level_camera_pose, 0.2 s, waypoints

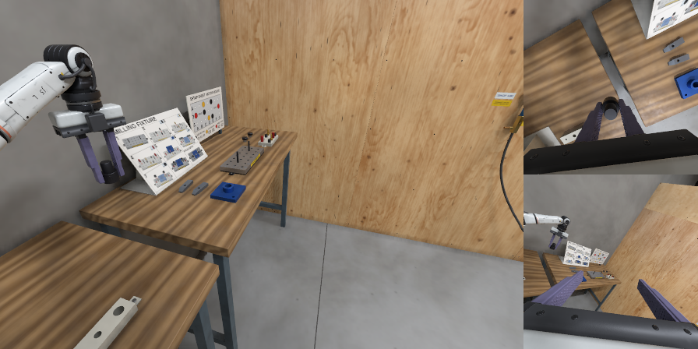R 255 8 114, -34 8 94, 84 -42 34, 128. L -392 274 511, 0 100 0, 59 1 81, 37. Base. Head 28 28. Camera 1401, 0 47 88, 100 0 0
R564502279466508594584458534128 L402568378500600500559501581037 B500500500 E500500

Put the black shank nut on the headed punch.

R563502278466507594584458534128 L402568377500600500559500581000 B481499533
